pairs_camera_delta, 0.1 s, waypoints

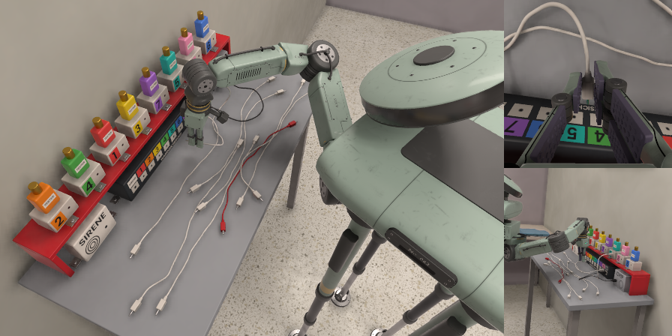R -166 -88 1093, -15 56 82, -23 78 -58, 13. Base. Camera 894, 0 -60 -80

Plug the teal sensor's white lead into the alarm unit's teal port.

position x=-25 y=-7 z=+24 rotation rx=+0.0 ry=+4.1 rz=+6.3 grip=-12 | base forward=+0 left=+1 turn_left=+0.0
